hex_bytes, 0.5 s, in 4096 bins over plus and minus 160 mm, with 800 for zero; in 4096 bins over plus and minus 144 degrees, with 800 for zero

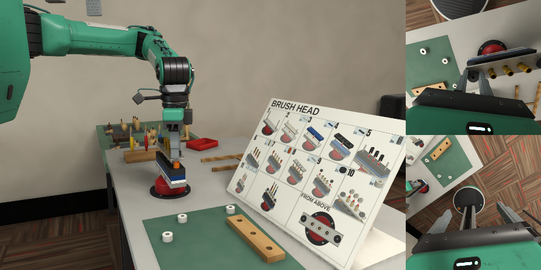R -162 -72 445, 0 100 0, -4 0 -100, 110. L -73 242 809, 0 100 0, 3 0 100, 26. Base. Camera 381, 0 24 97, 100 1 0

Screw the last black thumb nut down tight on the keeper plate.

8007FC7FF8008008000007FE7FF8037FF804AF3FF7800800800
